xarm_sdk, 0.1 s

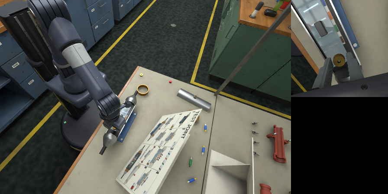R 457 -121 105, 0 0 -100, 100 -3 0, 29. Base. Camera 680 -304 785, -23 51 -83, 86 51 8
arm.set_servo_cartesian([457.3, -121.4, 105.4, -179.9, 0.0, 88.0])
arm.set_gripper_position(223)
base.move(0.0, 0.0, 0.0)

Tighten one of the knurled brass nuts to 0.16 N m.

arm.set_servo_cartesian([457.3, -121.4, 105.4, -179.9, -0.1, 88.1])
